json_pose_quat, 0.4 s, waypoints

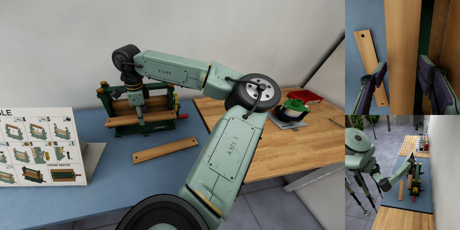R 646 49 142, 0 0 -100, 100 1 0, 57. Base. Camera 238 -15 514, 72 -13 -68, -18 -98 0
{"arm": {"position": [0.646, 0.049, 0.142], "rotation": [0.000, 0.705, 0.709, 0.000], "gripper": 0.057}, "base": [0.000, 0.000, 0.000]}

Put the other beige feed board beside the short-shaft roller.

{"arm": {"position": [0.644, 0.050, 0.149]}, "base": [0.000, 0.000, -0.001]}
